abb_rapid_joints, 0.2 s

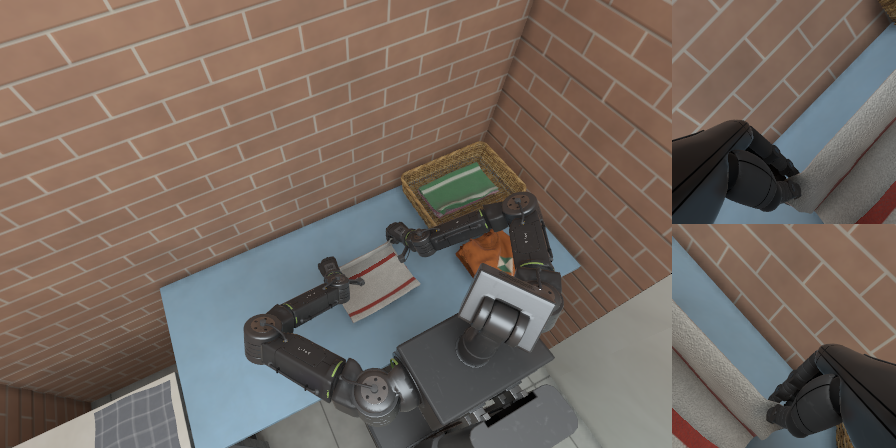R joints 78 43 -113 108 10 -52 95, 546 -124 96, 24 5 -97, 95 18 24, 0, tips 13 31 105, 18 43 106, 2 41 104, -11 38 102, -23 39 92. L joints 81 40 -117 110 10 -57 101, 538 114 95, 24 -3 -97, -96 15 -24, 0, tips 13 -31 105, 19 -44 106, 4 -44 106, -10 -38 102, -23 -40 92. Torso joints 781. Base. Camera -19 279 1328, 50 -18 -85, -45 -89 -7
T_ROB_R: MoveAbsJ [77.7,42.8,-112.9,108.3,10.4,-52.3,95.1], vmax, fine, tool0;
T_ROB_R: g_MoveTo 0.0;
T_ROB_R: Set_thumb [12.8,30.8,104.5];
T_ROB_R: Set_index [18.0,43.0,105.8];
T_ROB_R: Set_middle [1.8,40.8,104.5];
T_ROB_R: Set_ring [-10.9,37.9,102.1];
T_ROB_R: Set_little [-23.2,39.4,91.9];
T_ROB_L: MoveAbsJ [80.5,39.6,-117.2,109.6,9.9,-56.7,101.0], vmax, fine, tool0;
T_ROB_L: g_MoveTo 0.0;
T_ROB_L: Set_thumb [12.6,-31.3,104.8];
T_ROB_L: Set_index [18.7,-43.9,106.1];
T_ROB_L: Set_middle [3.8,-43.8,105.9];
T_ROB_L: Set_ring [-10.4,-38.2,102.1];
T_ROB_L: Set_little [-22.7,-39.7,92.0];
Set_torso [780.6];
Set_base [0.0,0.0,0.0];

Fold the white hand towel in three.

T_ROB_R: MoveAbsJ [74.7,46.5,-114.0,116.5,0.3,-57.8,99.9], vmax, fine, tool0;
T_ROB_R: Set_thumb [16.4,58.3,91.1];
T_ROB_R: Set_index [15.8,25.2,97.1];
T_ROB_R: Set_middle [3.5,35.0,101.3];
T_ROB_R: Set_ring [-10.9,37.8,102.1];
T_ROB_L: MoveAbsJ [78.0,42.4,-118.9,117.5,0.7,-63.1,105.5], vmax, fine, tool0;
T_ROB_L: Set_thumb [16.2,-59.1,91.2];
T_ROB_L: Set_index [16.6,-27.9,98.3];
T_ROB_L: Set_middle [4.1,-35.3,101.5];
T_ROB_L: Set_ring [-10.4,-38.9,102.5];
T_ROB_L: Set_little [-22.6,-39.6,92.0];
Set_torso [779.5];
Set_base [-0.2,0.0,0.0];
